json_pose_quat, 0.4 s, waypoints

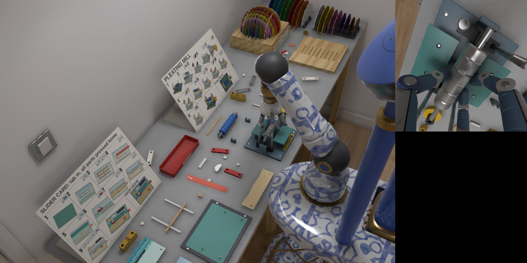R 365 -240 79, -6 1 -100, 100 1 -6, 29, tips 0 -29 147, 14 13 144, -15 13 144. Base. Camera -65 815 1290, 42 -54 -73, -84 -53 -9
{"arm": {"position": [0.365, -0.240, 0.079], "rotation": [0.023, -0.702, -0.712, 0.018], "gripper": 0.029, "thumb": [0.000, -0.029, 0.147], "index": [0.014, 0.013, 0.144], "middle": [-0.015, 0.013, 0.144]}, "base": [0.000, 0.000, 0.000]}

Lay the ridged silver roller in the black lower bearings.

{"arm": {"rotation": [0.023, -0.705, -0.708, 0.019], "gripper": 0.045, "thumb": [0.000, -0.031, 0.147], "index": [0.026, 0.017, 0.147], "middle": [-0.027, 0.017, 0.147]}}
